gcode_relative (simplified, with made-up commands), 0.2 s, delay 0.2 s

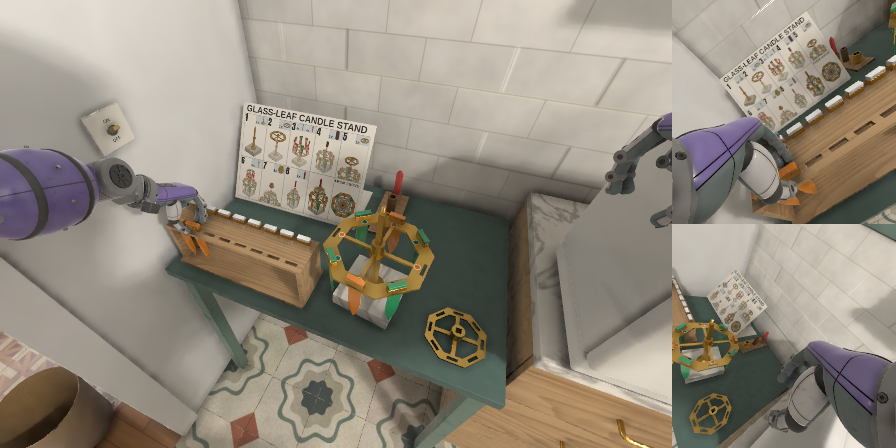R 439 -300 1171, -1 0 -100, 97 25 -1, 41, tips 15 19 124, 24 75 125, 6 75 125, -10 40 66. L 574 420 892, 0 0 -100, -97 25 0, 27, tips 15 -26 124, 24 -68 126, 7 -68 125, -10 -40 66. Base. Camera 123 12 1400, 70 10 -71, 14 -99 0

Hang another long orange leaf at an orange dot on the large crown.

G4 P0
